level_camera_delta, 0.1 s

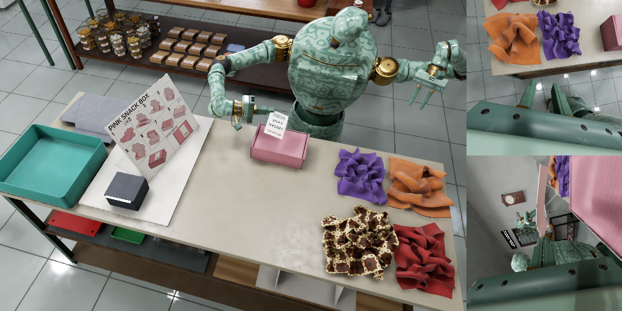R 150 943 973, 100 7 -2, -7 100 -1, 0. L 718 903 969, -29 88 -38, -81 -1 59, 30. Base. Camera 1927, 0 78 62, 100 0 0

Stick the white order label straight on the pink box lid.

R500500500500500500501 L500500501500500500500 B499516476
